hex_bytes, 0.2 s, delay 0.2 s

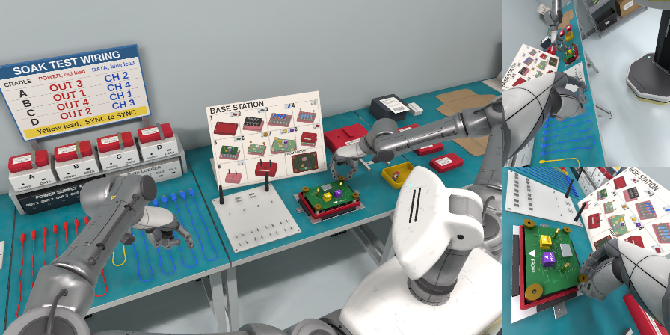R 310 945 1060, 1 100 -1, -93 1 37, 13, tips 16 35 134, 26 66 136, 7 63 135, -11 45 61. L -224 767 598, -12 99 -8, -80 -14 -59, 0, tips 27 -85 102, 31 -119 131, 6 -44 70, -11 -41 63. Base. Camera 998, -1 65 76, 100 1 0

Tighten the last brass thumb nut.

7FF7F9802800806B34FF98008008008008008008008008008008008008027FB7FD800800800FFF800800800800800800800800800800800800800800800
